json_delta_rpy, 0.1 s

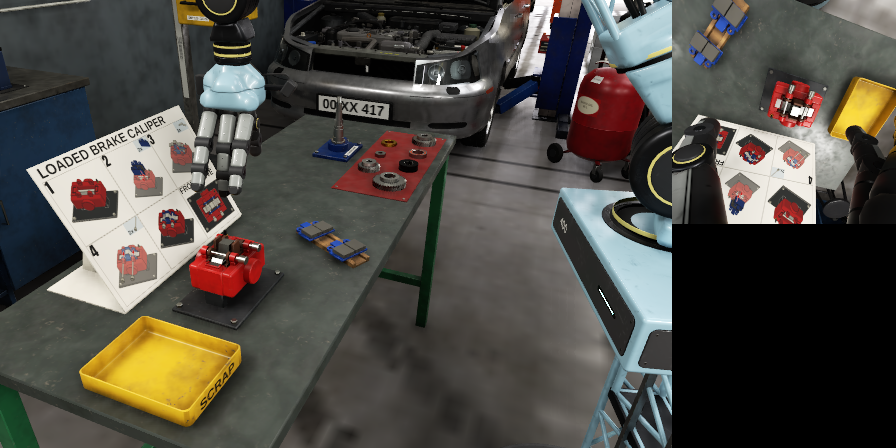R 726 -113 265, 0 0 -100, 2 100 0, 152, tips 0 -91 176, 30 124 157, 0 89 178, -30 124 157. Base. Camera 468 720 620, 9 -87 -48, -99 -11 2

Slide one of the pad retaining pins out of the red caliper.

{"arm": {"position": {"x": -0.4, "y": 0.7, "z": -2.7}, "rotation": {"roll": 0.0, "pitch": 0.0, "yaw": -5.4}, "grip": 0.93, "thumb": {"thumb_x": 0.0, "thumb_y": 3.2, "thumb_z": 0.2}, "middle": {"middle_x": 0.0, "middle_y": -2.9, "middle_z": 0.1}}}
